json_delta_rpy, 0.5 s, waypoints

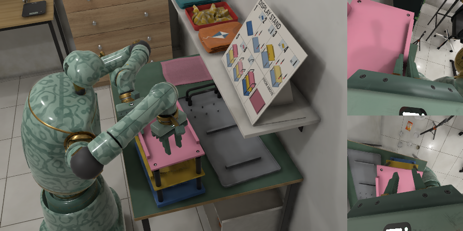R 460 -375 344, 5 -8 -100, -88 -47 0, 36. L 364 -182 256, 9 -67 -73, -99 -11 -3, 12. Base. Camera 340 -1196 1237, 12 73 -67, 97 -22 -7

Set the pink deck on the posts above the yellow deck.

{"right": {"position": {"x": -0.1, "y": 0.3, "z": 0.2}}, "left": {"position": {"x": 0.2, "y": -0.3, "z": -3.3}, "rotation": {"roll": 0.0, "pitch": -0.6, "yaw": 0.0}, "grip": 0.00}}
